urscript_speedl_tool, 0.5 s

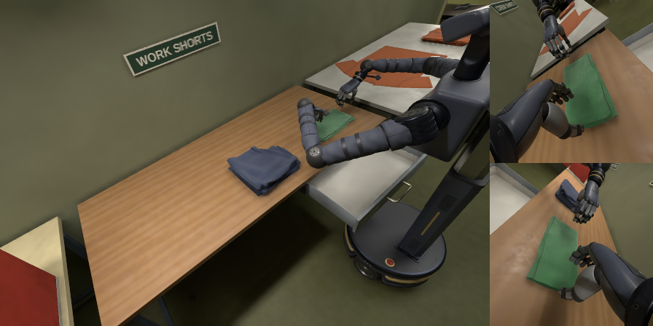R 496 788 1232, -10 99 -3, -89 -10 -43, 61, tips 15 9 124, 21 85 125, 4 84 125, -12 85 122, -27 87 110. L 284 790 1067, 5 99 9, -63 10 -77, 60, tips 15 -9 124, 21 -84 125, 4 -85 125, -13 -85 122, -27 -87 109. Base. Camera 1013, -11 69 71, 99 16 0

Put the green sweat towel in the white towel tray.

speedl(in_tool([-0.015, 0.003, 0.005, 0.05, 0.06, -0.32]), a=5) # right
rq_move(93) # right
set_thumb([0.000, 0.000, 0.000]) # right
set_index([0.000, 0.000, 0.000]) # right
set_middle([0.000, 0.000, 0.000]) # right
set_ring([0.000, 0.000, 0.000]) # right
set_little([0.000, 0.000, 0.000]) # right
speedl(in_tool([-0.012, -0.002, 0.003, -0.06, 0.06, 0.32]), a=5) # left
rq_move(96) # left
set_thumb([0.000, 0.000, 0.000]) # left
set_index([0.000, 0.000, 0.000]) # left
set_middle([0.000, 0.000, 0.000]) # left
set_ring([0.000, 0.000, 0.000]) # left
set_little([0.000, 0.000, 0.000]) # left
set_base([0.000, 0.000, 0.000])
